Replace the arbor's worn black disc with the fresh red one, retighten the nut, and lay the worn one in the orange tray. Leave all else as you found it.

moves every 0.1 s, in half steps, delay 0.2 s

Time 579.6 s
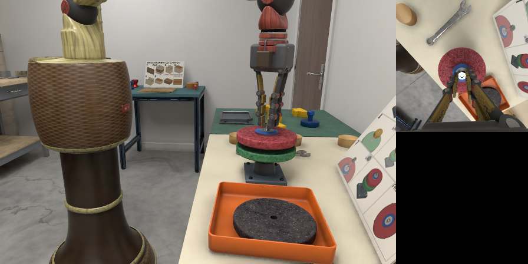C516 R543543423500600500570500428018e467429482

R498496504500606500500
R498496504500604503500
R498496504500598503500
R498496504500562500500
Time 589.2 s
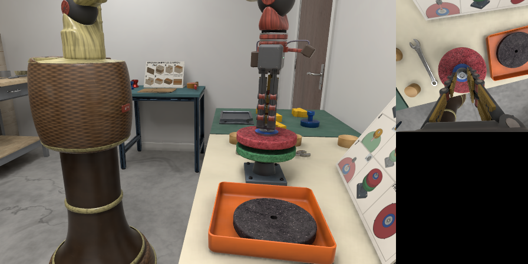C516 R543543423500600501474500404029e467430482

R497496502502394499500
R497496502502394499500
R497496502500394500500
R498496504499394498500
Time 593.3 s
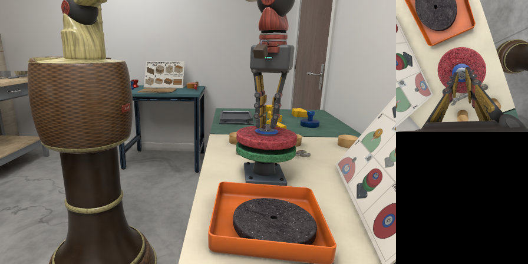C516 R543543423500600500418500558018e467429482

R497496502500606500500
R497496502500606503500
R495496504500604503500
R495496504498604501500
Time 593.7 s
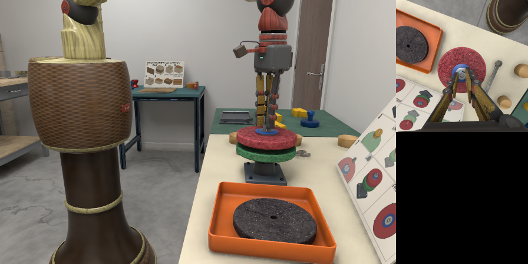C516 R543544423501600500485500599018e467429482

R495496504500606500500
R495496504500606500500
R496496505500606503500
R496496505501606502500
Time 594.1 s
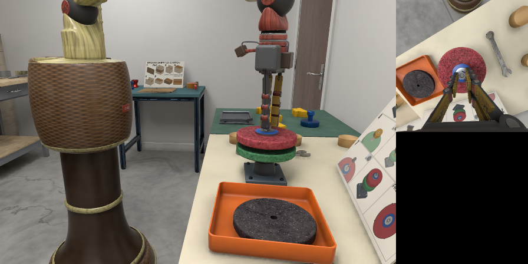C516 R543544423501600500568500573018e467429482

R496496505500606500500
R496496505498606501500
R496496505500606503500
R496496505501606502500
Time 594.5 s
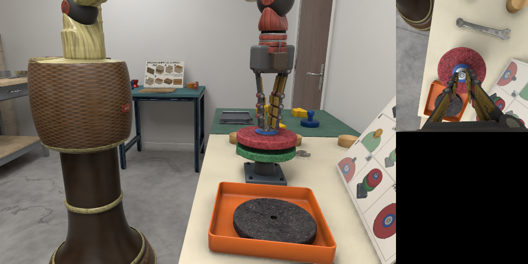C516 R543544423500600500599499511018e467429482

R498496504500606500500
R498496504498606501500
R499496506498606501500
R499496506500606500500
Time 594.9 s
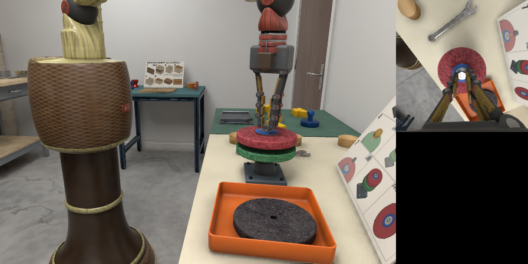C516 R543544423500600500576500436018e467429482

R499496506500606500500
R498496504500606500500
R498496504500604500500
R500496503500598500500
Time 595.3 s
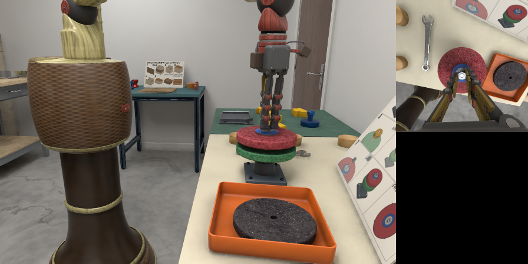C516 R543544423500600500506500400018e467429482

R500496503500562500500
hold
hold
R500496503500500500500
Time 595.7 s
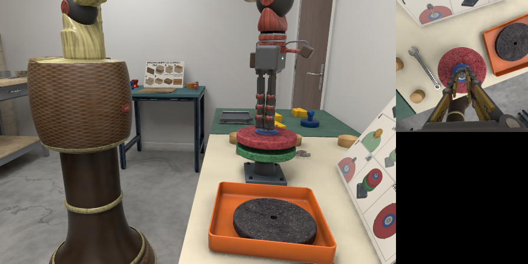C516 R543544423500600500451501413018e467429482

hold
R500496503500498500510
hold
hold
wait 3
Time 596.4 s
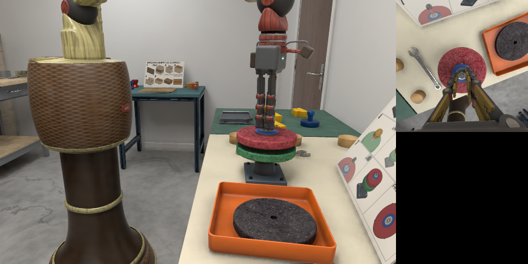C516 R543544423500600501451501413018e467430481

hold
hold
R497494502500494500500
R498494504500456500500
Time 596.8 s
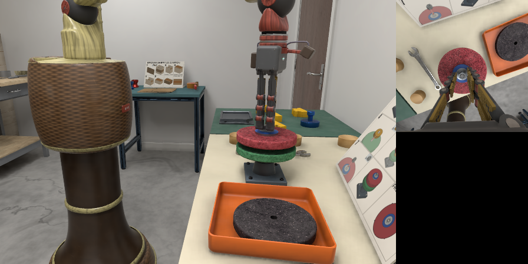C516 R543544423500600501451501413029e467430482

R498496504499416498500
R498496504499398498500
R497496502500394500500
R495496504500394500500
